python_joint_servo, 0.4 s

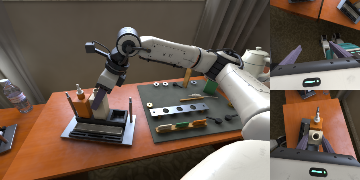R joints 87 49 -72 111 -93 76 14, 503 -116 119, 32 38 -87, 75 -66 -1, 52. L joints 6 137 33 99 -32 109 -147, 281 301 366, 0 0 -100, 0 -100 0, 128. Torso joints 208. Base. Head -34 37. Camera 142 -48 431, 66 -44 -61, -56 -83 0
right.servo_j([1.512, 0.852, -1.263, 1.937, -1.619, 1.322, 0.239])
right.gripper.move(0.052)
left.servo_j([0.108, 2.398, 0.583, 1.736, -0.561, 1.908, -2.567])
left.gripper.move(0.128)
torso.move(0.208)
base.move(0.000, 0.000, 0.000)
head.move(-0.593, 0.652)

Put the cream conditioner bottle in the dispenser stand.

right.servo_j([1.491, 0.861, -1.273, 1.958, -1.648, 1.301, 0.248])
right.gripper.move(0.042)
head.move(-0.592, 0.652)
